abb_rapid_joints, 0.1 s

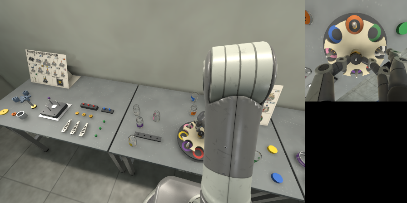R joints -31 26 -36 127 15 41 105, 472 -10 124, -2 -1 -100, -75 -66 2, 27, tips 0 -27 176, 30 95 176, 0 24 178, -30 95 176. Torso joints 747. Base. Camera 15 177 854, 64 17 -75, 25 -97 0
MoveAbsJ [-31.0,26.4,-35.8,127.0,14.9,40.5,104.8], vmax, fine, tool0;
g_MoveTo 27.0;
Set_thumb [0.0,-26.7,175.6];
Set_index [30.3,94.9,176.4];
Set_middle [0.0,23.6,178.0];
Set_ring [-30.3,94.7,175.9];
Set_torso [747.3];
Set_base [0.0,0.0,0.0];

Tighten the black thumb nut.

MoveAbsJ [-35.5,28.5,-41.9,126.6,20.3,43.0,122.9], vmax, fine, tool0;
g_MoveTo 12.1;
Set_thumb [0.0,-12.7,170.6];
Set_index [30.3,94.5,176.6];
Set_middle [0.0,1.6,169.0];
Set_ring [-30.3,95.7,175.8];
Set_base [0.1,0.0,0.0];
